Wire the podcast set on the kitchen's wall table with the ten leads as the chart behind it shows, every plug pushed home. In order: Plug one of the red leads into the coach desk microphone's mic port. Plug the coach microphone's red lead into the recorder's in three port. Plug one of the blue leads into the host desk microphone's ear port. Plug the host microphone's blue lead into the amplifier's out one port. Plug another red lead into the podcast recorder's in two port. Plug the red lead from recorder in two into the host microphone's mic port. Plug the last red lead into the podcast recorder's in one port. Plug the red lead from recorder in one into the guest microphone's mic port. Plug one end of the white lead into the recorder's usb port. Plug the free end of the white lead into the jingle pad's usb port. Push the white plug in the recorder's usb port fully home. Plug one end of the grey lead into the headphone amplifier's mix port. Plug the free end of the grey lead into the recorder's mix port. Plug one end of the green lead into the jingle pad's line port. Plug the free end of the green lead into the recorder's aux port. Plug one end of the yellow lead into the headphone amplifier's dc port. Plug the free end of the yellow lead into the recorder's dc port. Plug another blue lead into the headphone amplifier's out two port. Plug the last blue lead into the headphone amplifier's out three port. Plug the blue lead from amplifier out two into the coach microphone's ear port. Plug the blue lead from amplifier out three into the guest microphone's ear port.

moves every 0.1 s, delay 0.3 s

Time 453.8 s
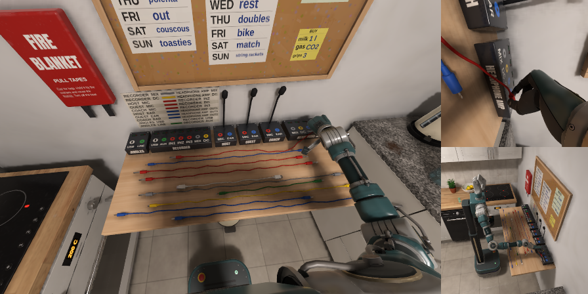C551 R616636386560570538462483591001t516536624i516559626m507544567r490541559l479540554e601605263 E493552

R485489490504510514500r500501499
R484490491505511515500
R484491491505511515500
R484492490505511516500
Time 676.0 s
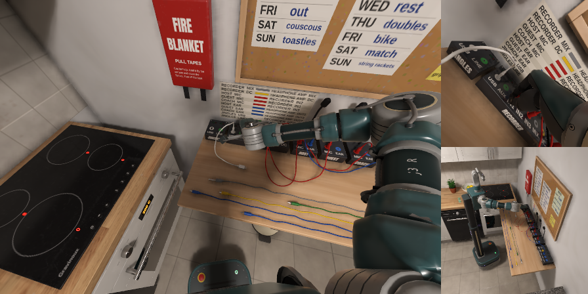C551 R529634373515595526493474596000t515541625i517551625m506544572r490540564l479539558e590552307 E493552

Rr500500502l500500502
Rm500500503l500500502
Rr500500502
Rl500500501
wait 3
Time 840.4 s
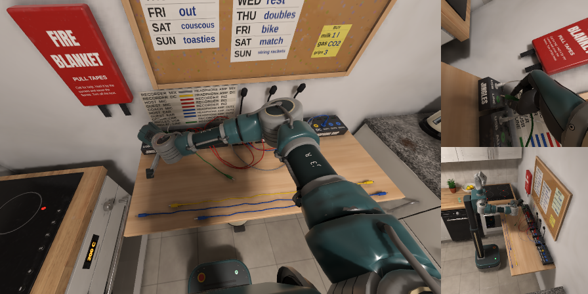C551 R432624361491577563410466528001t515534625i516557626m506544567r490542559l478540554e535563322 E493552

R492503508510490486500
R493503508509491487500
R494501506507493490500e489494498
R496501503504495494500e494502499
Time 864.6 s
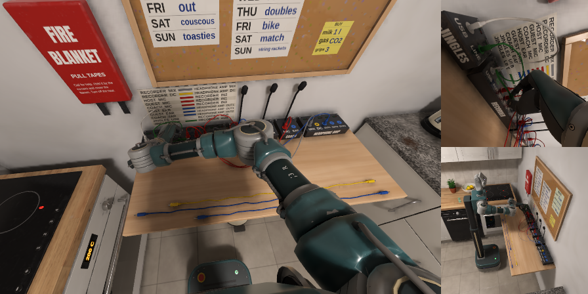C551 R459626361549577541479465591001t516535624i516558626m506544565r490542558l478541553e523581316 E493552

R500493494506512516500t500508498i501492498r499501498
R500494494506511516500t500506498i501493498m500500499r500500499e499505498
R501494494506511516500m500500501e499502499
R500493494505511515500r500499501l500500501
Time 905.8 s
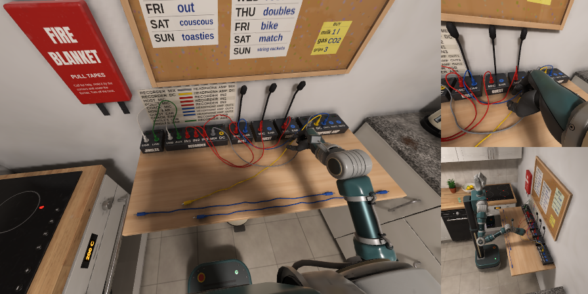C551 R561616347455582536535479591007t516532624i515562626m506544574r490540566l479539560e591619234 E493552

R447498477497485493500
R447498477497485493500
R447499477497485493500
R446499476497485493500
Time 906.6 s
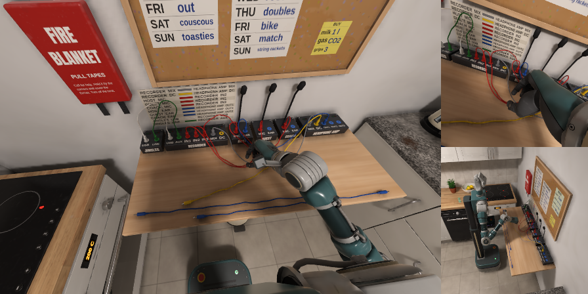C551 R522616328462592514493483598007t516532624i515562626m506544574r490540566l479539560e591620244 E493552

R446501475496487493500
R448505473497491493500
R451512473497497494500
R454519474496503494500
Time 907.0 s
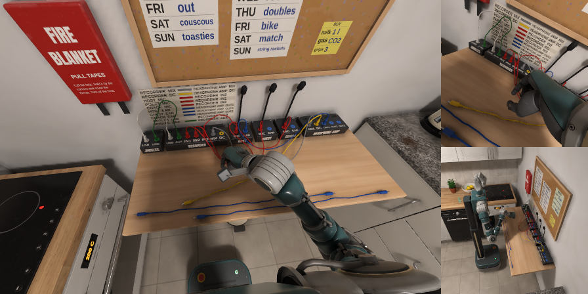C551 R498617317472596501469490595007t516532624i515562626m506544574r490540566l479539560e577625263 E493552

R458524476496507494500
R467527481497507495500
R478528487498505497500
R489523493
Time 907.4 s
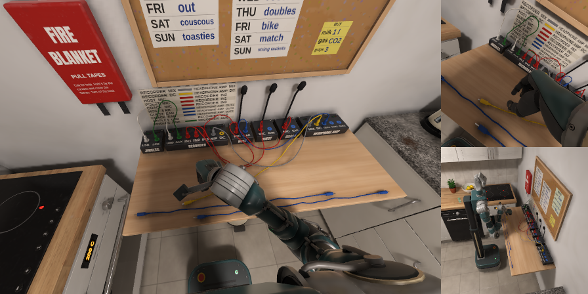C551 R480624307480598497470497595007t516532624i515562626m506544574r490540566l479539560e558630266 E493552

R496516497
R499509499
hold
hold
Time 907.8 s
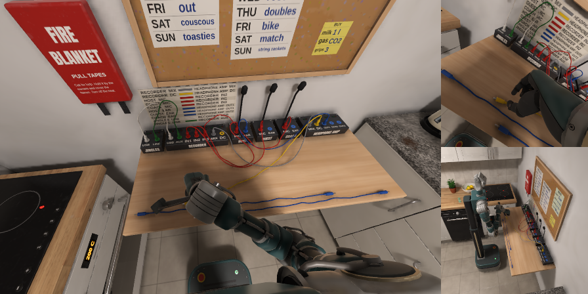C551 R474633304483598496474500597007t516532624i515562626m506544574r490540566l479539560e555632261 E493552

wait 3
R500500499
R500501499
hold
hold
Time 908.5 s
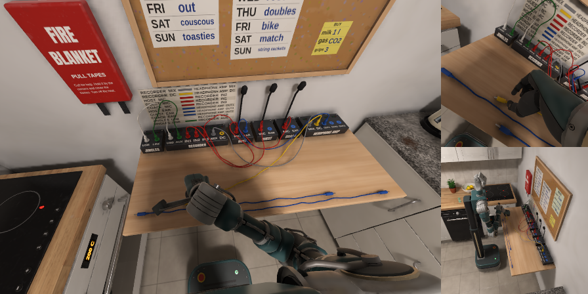C551 R474634304483598496474500597007t516532624i515562626m506544574r490540566l479539560e555632261 E493552

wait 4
R496506498500498499500
R492512497500496499500
R490518497500495499500
R491519497500496500500
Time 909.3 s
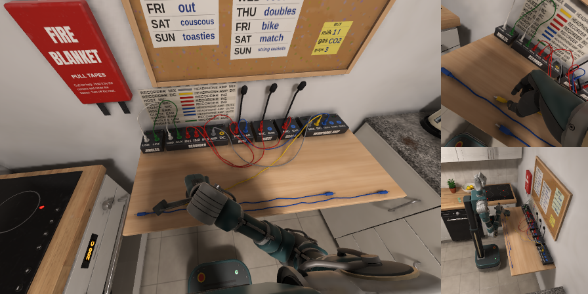C551 R474634304483598496474500597007t516532624i515562626m506544574r490540566l479539560e556632261 E493552

R495517497500497500500e508499497
R498514498
R499509499
R499506499
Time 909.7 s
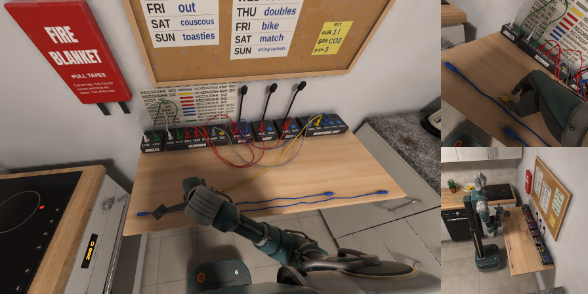C551 R471641303484599495469500595007t516532624i515562626m506544574r490540566l479539560e557633259 E493552

hold
Rt499500501
hold
Rt500502500i501497499l500500499
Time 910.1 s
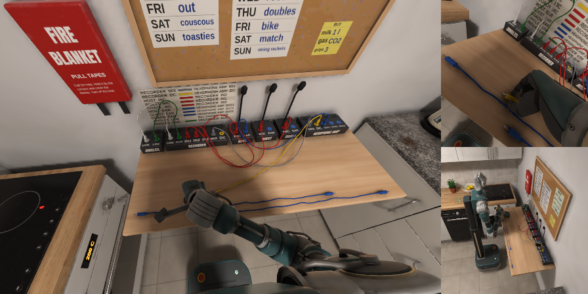C551 R471645303484599495468500595007t516532624i515562625m506544574r490540566l479539560e559632259 E493552

Rt500504499i501494499m500500497r500500497l500500498
Rt500503499i501496499l501500497
Rt499498500i499503500m500499501r500500501l500500501
Ri499505501m500500502r500500502
Rl500500502
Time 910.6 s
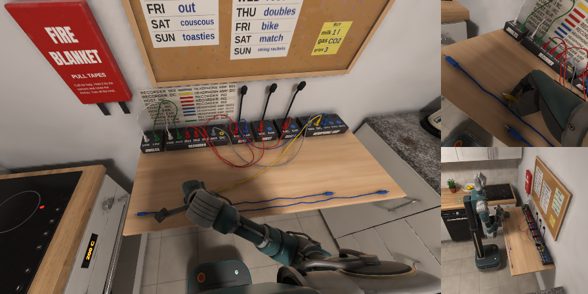C551 R471645303484599494467500595003t515533624i516558625m506544572r490540564l479539558e559632259 E493552

Rt500499501i500501501
Rt500503501i500496501
Ri500496500
Rt500505500i501494500
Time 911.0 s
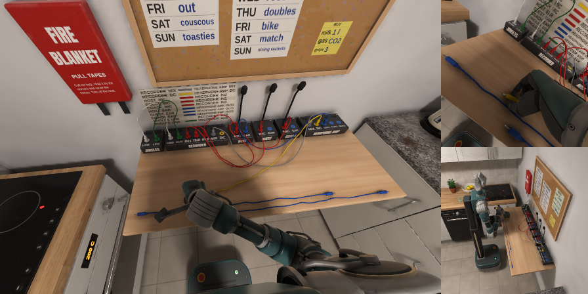C551 R471645303484599494468500595005t515532624i516561625m506544574r490540566l479539560e559632259 E493552

Rt500507499i501493499
Rt500504499i501497499
Rt500508497i501493497m500500499r500500498l500500498
Rt500511496i501491496m500500497r500500497l501500497
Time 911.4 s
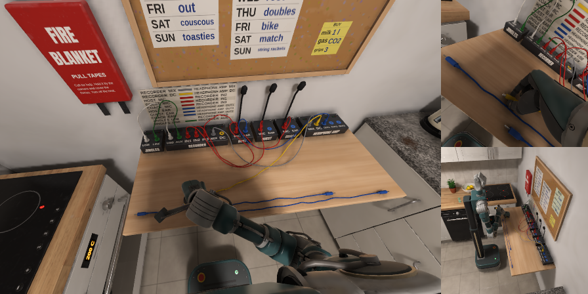C551 R471645303484599494467500595002t515534625i516557626m506544574r490540566l479539560e558632259 E493552

Rt501511497i501492497
Rm500500497r500500497l501501497
Rm500500497r500500497
Rm500500497l501500498
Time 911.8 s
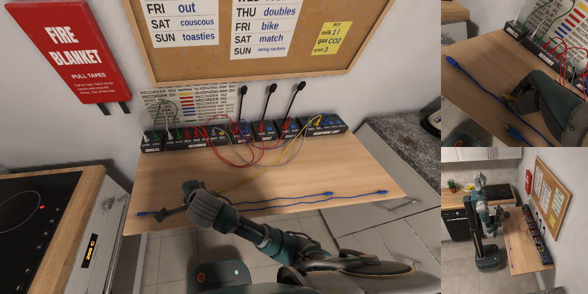C551 R471645303484599494467500595001t515534625i516556625m506544572r490540564l479539558e558632259 E493552

Rm500500497r500500497l500500498
hold
R499502500m500500497r500501497l500500498
R499500500
R500496500m500500497r500501498l500501498
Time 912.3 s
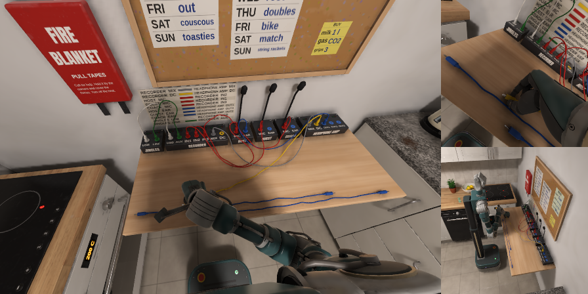C551 R471645303484599494467500595001t515534625i516556625m506544568r490540560l479539554e558632259 E493552

R501491500501501500500
R503483500501502500500t501509497i501493498m500500497r499501499
R506475500502503500500t501506498i501496499m500500499l500501500
R512471503502505500500m500500501r500501501l500500501
R516472507503506500500t501505499m500499503r500500502l500500502
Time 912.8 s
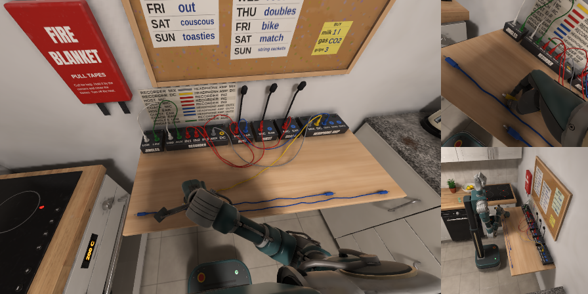C551 R471643303484599494468500595001t515535625i516556625m506545565r490541557l479540552e558632259 E493552

R520480516503507500500m500499503r500500503
R523488524503507500500e515494510
R525495529503507500500
R526498532504506500500
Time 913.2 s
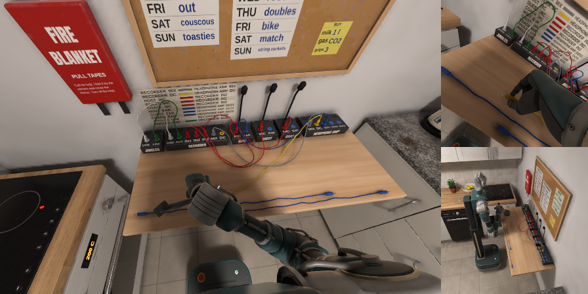C551 R477631305483599499475496597001t516535625i516557626m506544566r490542558l478541553e557632262 E493552

R525500532504506500500
R526500533504507500500m500500501l501499501
R526500532503507500500
R526500533503507500500
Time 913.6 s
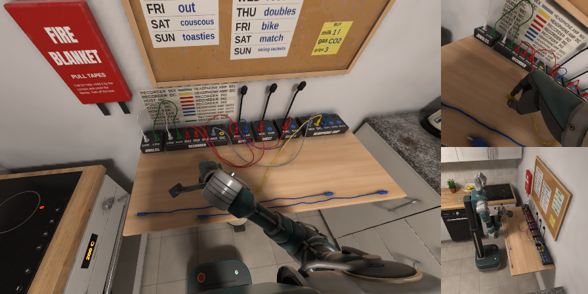C551 R487630318483598505484492598000t516535625i516557626m506544567r490542560l478541554e565629265 E493552

R525499532504507500500
R523499533504507500500
R518500534504507500500
R511500536503506500500e500495514
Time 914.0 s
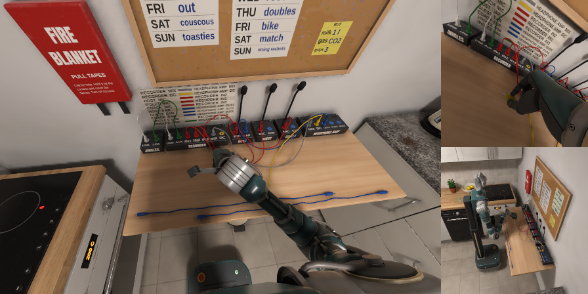C551 R498630332484598511494488599000t516535625i516557626m506544568r490542560l479540555e571626266 E493552

R503499538503506500500e493495519
R497499540504507500500
R494500540504507500500
R494500540504507500500
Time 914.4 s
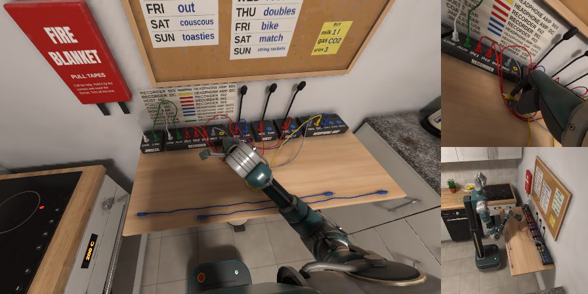C551 R504630345484598516502484599000t516535625i516557626m506544568r490542560l479540555e571625269 E493552

R494502536503506500500t500507498i500493498l500501500
R495504529503505500500t501508498i501492498m500501499r500500499l500501499
R496506519t501509497i501491497m500501498r500500498
R498507509502502500500t501510497m500500497r500501497l500501498
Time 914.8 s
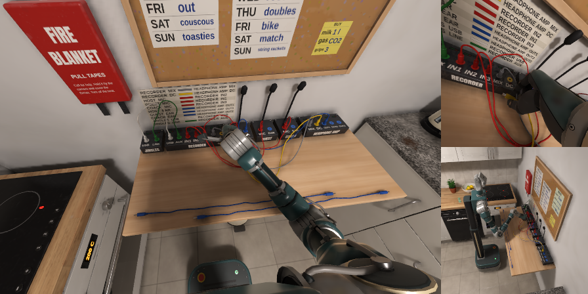C551 R503630364486597522512479597000t516535625i516557626m506544568r490542560l479540555e562623279 E493552

R499504502501501500500t501507498i501494498m500500498
R499502499t500505499i500496499r500500499
Rm500500501r500499501l501499501
Rm500500502r500499502l501499502
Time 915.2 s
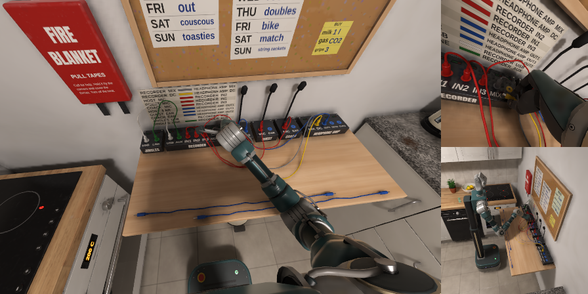C551 R502632372487596525517477596000t516535625i516557626m506544565r490542558l478541553e560623281 E493552

Ri501495498
hold
hold
hold
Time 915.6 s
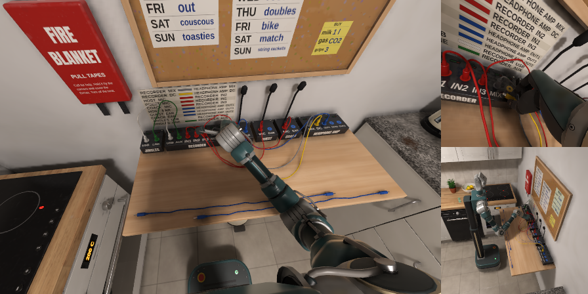C551 R502633372487596525516477596001t516535625i516558626m506544566r490542559l479540554e560623281 E493552

R497502499500499501500
R496504499
R497506499500499500500
R498505499500499500500
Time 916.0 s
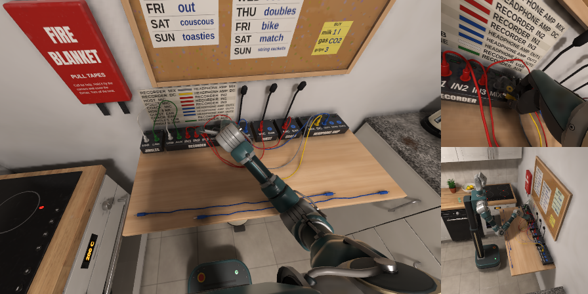C551 R502633372487596525516477596001t516535625i516557626m506544567r490542560l479540554e560623281 E493552

R500504499501498505500
R501505498502498510500m500499501r500500501l500500501
R503505498502497514500i500496499e516503486
R503505499502496517500t500504499m500499502e519502485
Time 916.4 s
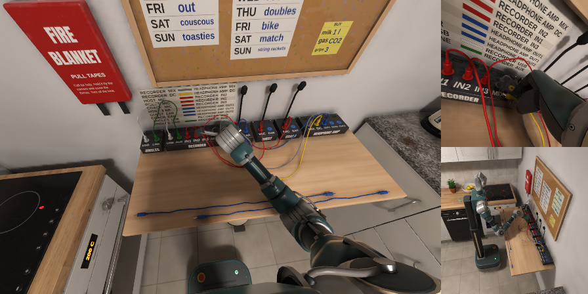C551 R501634372485596525515477596001t516535625i516557626m506544567r490542560l479540554e560623280 E493552

R503506499503495518500t500503499r500499501
R503506499503496519500m500500501
R503506499503496519500l501499501
R502505499503496519500i501495499
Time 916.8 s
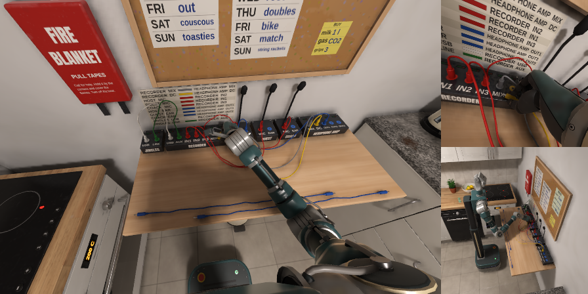C551 R501635372468591526515477596000t516536625i516558626m506543568r490542561l478540555e565624276 E493552

R502505499502496517500
R502505499502497515500m500500501r500500501
R501504499501498509500
Rt499504499
